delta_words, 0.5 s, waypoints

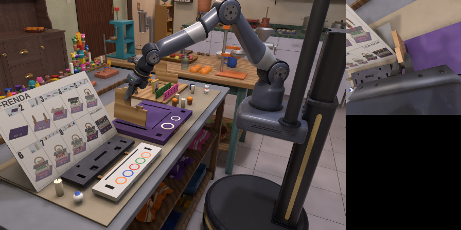R -181 429 1049, -47 88 8, 41 14 90, 10. Base. Camera 595, 2 44 90, 100 -4 0

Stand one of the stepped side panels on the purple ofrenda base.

R right 1 down 13 away 2 close 10 B500500500
